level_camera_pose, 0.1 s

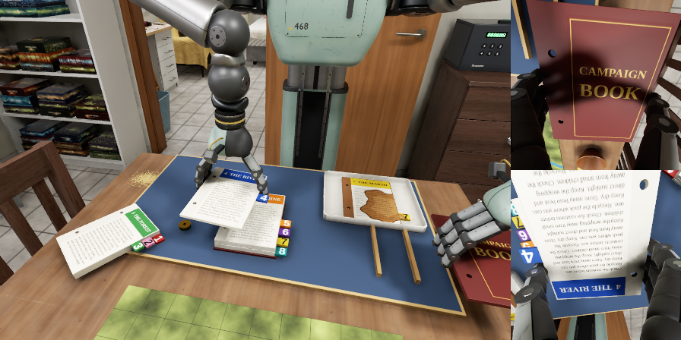R -55 392 555, -2 100 0, -95 -2 30, 126, tips 0 -75 145, 23 69 146, 0 69 146, -23 70 146. L 381 386 337, -3 100 1, 98 4 -21, 126, tips 0 79 144, 23 -72 146, 0 -71 146, -23 -72 146. Base. Camera 506, 0 54 84, 100 1 0
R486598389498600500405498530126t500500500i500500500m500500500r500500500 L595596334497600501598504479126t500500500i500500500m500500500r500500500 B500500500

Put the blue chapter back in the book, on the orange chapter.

R498599391498600500402498521112t500515505i500491502m500491503r500492502 L595596334496600501598504479117t500480507i500509503m500511503r500510503
